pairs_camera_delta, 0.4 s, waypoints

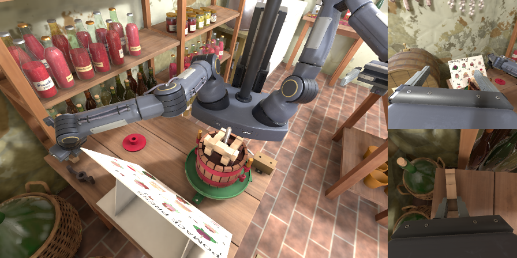R -477 97 745, -48 44 76, 44 -63 64, 22. L 429 -95 468, -81 43 -40, -58 -51 63, 110. Base. Camera 1439, 7 -69 -72

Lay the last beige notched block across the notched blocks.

R: position x=+91 y=-69 z=-75 rotation rx=+1.9 ry=-18.1 rz=-18.8 grip=-22 | L: position x=+1 y=+0 z=+0 rotation rx=-0.1 ry=+0.0 rz=+0.0
